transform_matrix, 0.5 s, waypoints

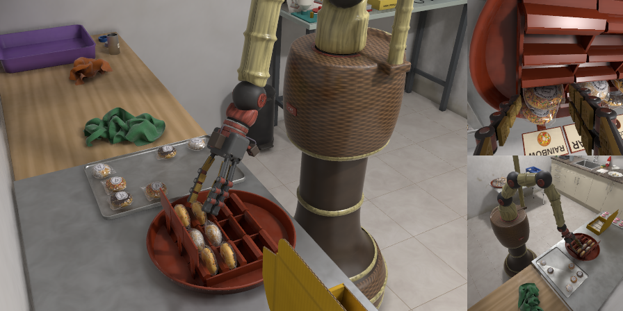R 657 347 66, 60 30 -74, -22 95 21, 67. Base. Camera 980 1226 778, -36 -77 -53, -91 43 -1
matrix: -0.769 -0.224 0.598 0.657 -0.043 0.953 0.301 0.347 -0.637 0.206 -0.743 0.066; gripper: 0.067
base: 0.000 0.000 0.000

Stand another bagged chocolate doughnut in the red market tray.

matrix: -0.778 -0.141 0.612 0.644 0.053 0.956 0.288 0.342 -0.626 0.257 -0.737 0.103
